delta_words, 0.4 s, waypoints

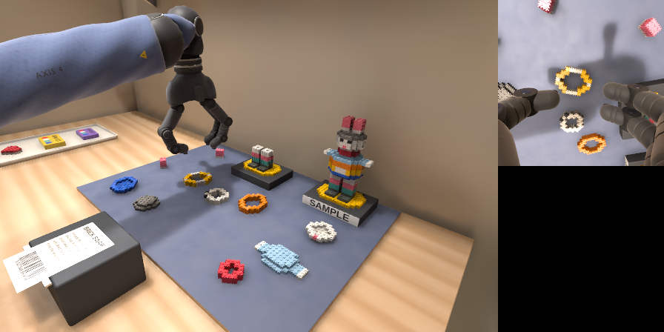R -117 261 644, 6 100 1, 82 -5 57, 50, tips 0 -37 160, 15 35 161, -15 35 162. Base. Camera 356, 1 43 90, 100 -2 0

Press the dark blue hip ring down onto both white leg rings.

R left 157 down 41 near 44 cw 27 tipleft 3 close 1t500500500i500500500m500500500 B500500500
